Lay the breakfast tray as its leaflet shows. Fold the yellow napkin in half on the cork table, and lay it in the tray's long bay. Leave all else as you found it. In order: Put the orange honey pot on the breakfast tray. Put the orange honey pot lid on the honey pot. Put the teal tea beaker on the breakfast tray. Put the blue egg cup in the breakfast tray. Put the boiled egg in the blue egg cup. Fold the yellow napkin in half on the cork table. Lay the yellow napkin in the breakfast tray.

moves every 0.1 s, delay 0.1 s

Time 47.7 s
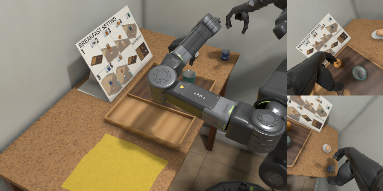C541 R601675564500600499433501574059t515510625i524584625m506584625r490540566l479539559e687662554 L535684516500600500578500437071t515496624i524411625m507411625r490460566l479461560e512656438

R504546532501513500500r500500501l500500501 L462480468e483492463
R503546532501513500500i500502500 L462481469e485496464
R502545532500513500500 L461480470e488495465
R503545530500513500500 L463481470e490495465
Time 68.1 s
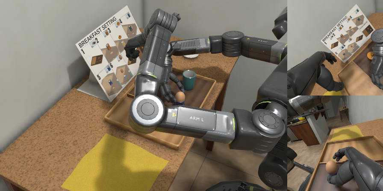C541 R533717495560563451437500423057t515511625i524582626m506582626r490541564l478539557e594679537 L494664483500600500578500437071t515496624i524411625m507411625r490460566l479461560e500649397

Rt500501500r500500502
hold
R502497500l500500501
R502488500
R501477500
R501465500e498481505
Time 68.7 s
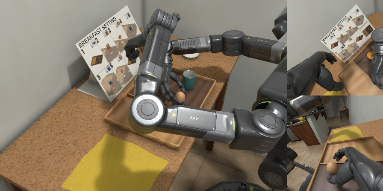C541 R533714495560563451437500423056t515511625i524582626m506582626r490541566l479539560e594678538 L494664483500600500578500437071t515496624i524411625m507411625r490460566l479461560e500649397

R501458500e499477505
R501457500e499478504
R502461500e498482502
R502469500e499486501
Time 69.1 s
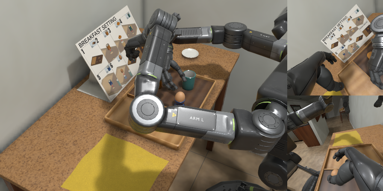C541 R533699495560564451437500422056t515511625i524582626m506582626r490541566l479539560e595670540 L494664483500600500578500437071t515496624i524411625m507411625r490460566l479461560e500649397

R502477500e498490500
R502487500
hold
hold
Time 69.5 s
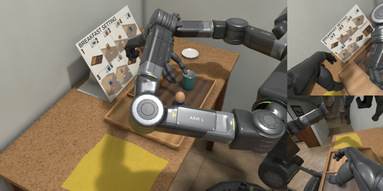C541 R533691496560564451437500423056t515511625i524582626m506582626r490541566l479539560e595665541 L494664483500600500578500437071t515496624i524411625m507411625r490460566l479461560e500649397

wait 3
R502500499
hold
hold
R501499500
hold
B500500501
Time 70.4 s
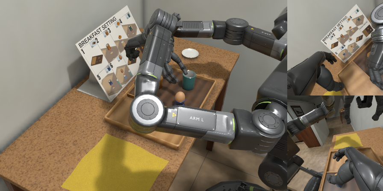C541 R533691495560563451437500423056t515511625i524582626m506582626r490541566l479539560e595665541 L494664483500600500578500437071t515496624i524411625m507411625r490460566l479461560e500649397

B502504508
B506511522
B510519539
B514527553
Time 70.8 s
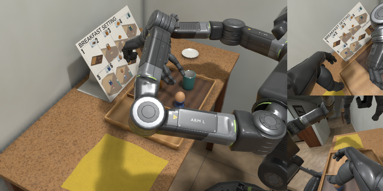C541 R529691491561564453440499420056t515511625i524582626m506582626r490541566l479539560e590665539 L490663478500600500580500440071t515496624i524411625m507411625r490460566l479461560e499649393

R498499496500499499500 B517533564
B518537572
B518538575
B518537573
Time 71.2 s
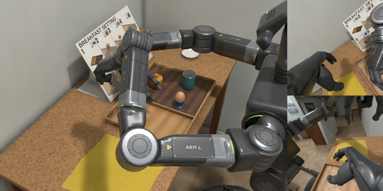C541 R504691465570563466456500410056t515511625i524582626m506582626r490541566l479539560e559665525 L468664444500600500590500456071t515496624i524411625m507411625r490460566l479461560e494649366

R503498500 B517534568
B515530560
B512523547
B508516532
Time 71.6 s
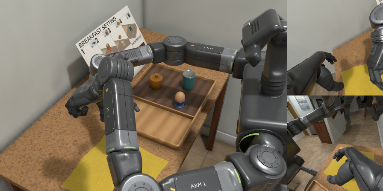C541 R486691435575563480474500403056t515511625i524582626m506582626r490541566l479539560e528665503 L455664408500600500596500474071t515496624i524411625m507411625r490460566l479461560e495649335

B504508516
hold
hold
hold
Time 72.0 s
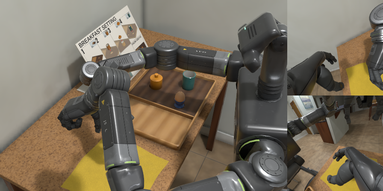C541 R483691428576563483478500402056t515511625i524582626m506582626r490541566l479539560e519665496 L454664400500600500597500478071t515496624i524411625m507411625r490460566l479461560e497649325

hold
hold
hold
hold
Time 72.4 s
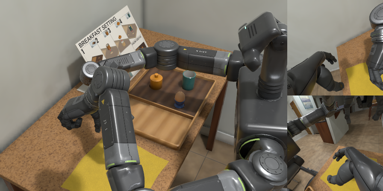C541 R483691428576563483478500402056t515511625i524582626m506582626r490541566l479539560e519665495 L453664400500600500597500478071t515496624i524411625m507411625r490460566l479461560e497649325

hold
R495504500501501505500t500501500m500499500 L506505501500505500500t500495500i500504500m500504500
R488510499503503509500t500506499i500497499m500496499r500500499l500500499 L510511500500511500500i500505500m500505500
R481515498504505513500t500502500i500499500m500498500r500499500l501500500 L514517498500516500500t500495500i500505500m500505500
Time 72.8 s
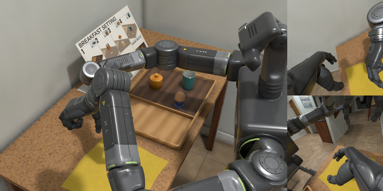C541 R482693428573566483477500403055t515512625i524582626m506582626r490541566l479539560e519665495 L455665400500600500596500473066t515494624i524413625m507413626r490460566l479461560e497649324

R478518498505506516500t500499500m500501500 L517519498500519500500t500496500i500505500m500505500
R477519498505506518500m500502500r500500501 L518521499500520500500t500498500i500501500m500501500
R477520498505505518500 L518521499500520500500t500492500i500504500m500504499r500500499l500500499
R476520499506506518500 L518521499500520500500t500499500i500501500m500501500r499500500l500499500
